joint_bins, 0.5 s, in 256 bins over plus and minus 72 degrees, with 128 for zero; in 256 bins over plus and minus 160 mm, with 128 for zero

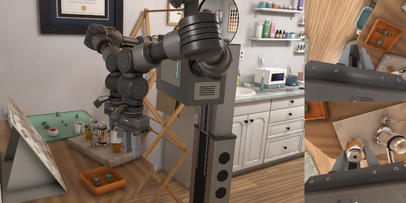R joints 102 -12 -109 102 -66 7 -1, 389 66 117, 0 0 -100, 43 -90 0, 47. L joints 119 53 -128 129 -69 5 6, 409 359 161, 0 0 -100, 43 -90 0, 28. Torso joints 778. Base. Camera 663 1221 550, -34 -91 -24, -94 34 3

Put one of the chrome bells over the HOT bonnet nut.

120 126 122 124 131 122 125 85 128 128 128 128 128 128 128 66 128 128 128 128
